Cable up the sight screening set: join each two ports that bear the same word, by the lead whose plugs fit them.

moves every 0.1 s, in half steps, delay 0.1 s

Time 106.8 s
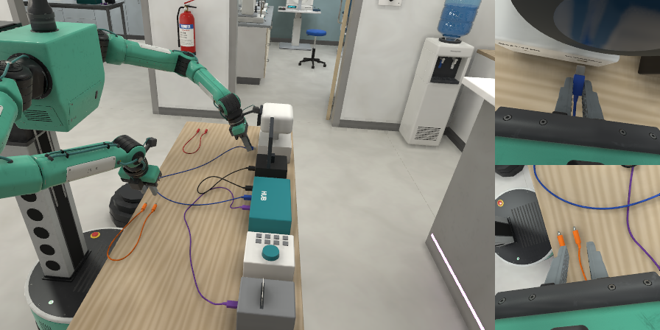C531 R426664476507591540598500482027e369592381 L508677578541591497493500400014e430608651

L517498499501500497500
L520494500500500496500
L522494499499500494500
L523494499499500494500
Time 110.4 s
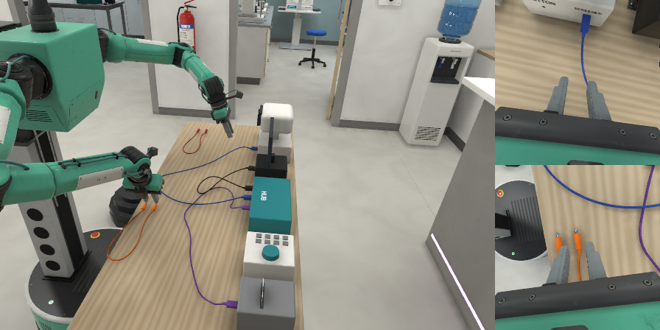C531 R426674479503591541600500492024e374596383 L487662580534594497492500400028e424600663

hold
R499520507498498501500
R500540511
R500546511
R500538509
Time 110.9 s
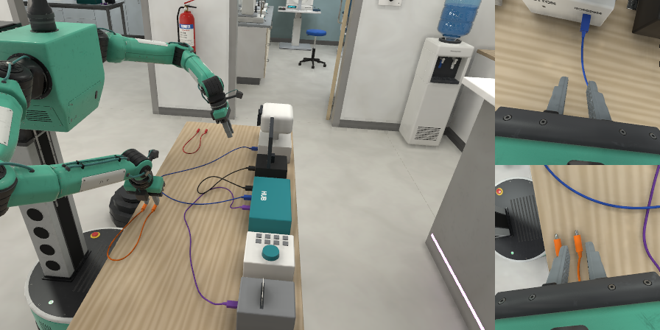C531 R426680480502592540600501493024e377599385 L487662580534594497492500400028e424600662

R497528508
R497518503
hold
hold
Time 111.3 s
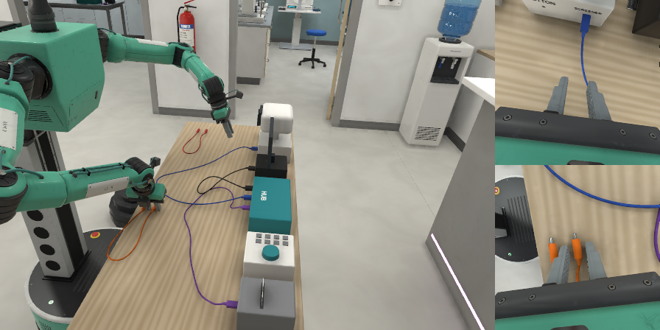C531 R426685481503592540600500493024e378601386 L486662580534594497492500400028e424600662

hold
R498502501500500500476
hold
hold
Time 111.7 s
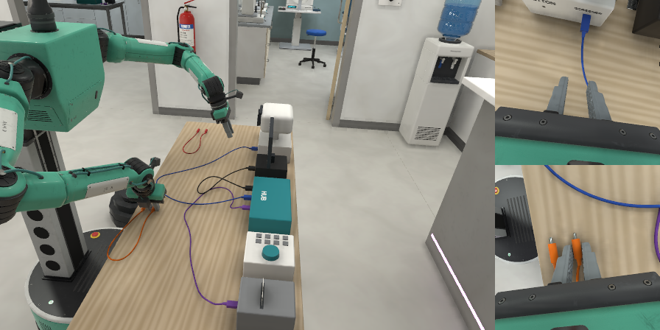C531 R426685481503592540600500493011e378601386 L486662580534594497492500400028e424600662

hold
R500490500500504500500
R504468498500510500500
R515444489500520500500
R530428474500530500500
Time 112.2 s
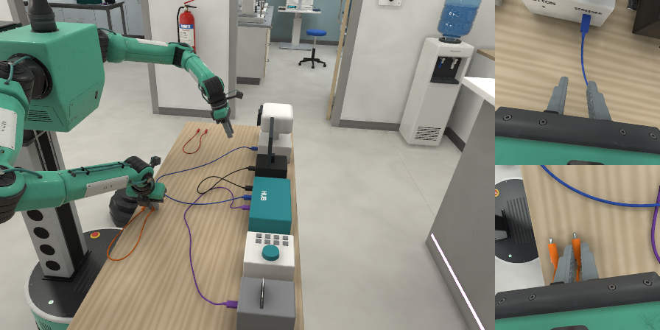C531 R427681481504592540599500488010e376599384 L487662579534594497492500400028e424600662

R549432457500540500500
R568444442500550500500e482468488
R580466433500554500500
R587482425500556500500
